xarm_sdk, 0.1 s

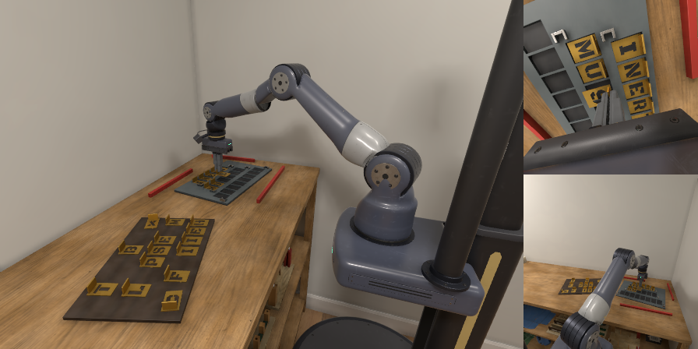R 653 -211 53, 0 0 -100, 99 -14 0, 2. Base. Camera 161 730 468, 29 -88 -39, -95 -32 1
arm.set_servo_cartesian([653.4, -211.1, 53.3, 180.0, 0.3, 82.0])
arm.set_gripper_position(14)
base.move(0.0, 0.0, 0.0)

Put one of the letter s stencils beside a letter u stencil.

arm.set_servo_cartesian([653.4, -209.7, 53.5, 180.0, 0.3, 82.0])
arm.set_gripper_position(0)
base.move(-0.1, 0.1, 0.0)
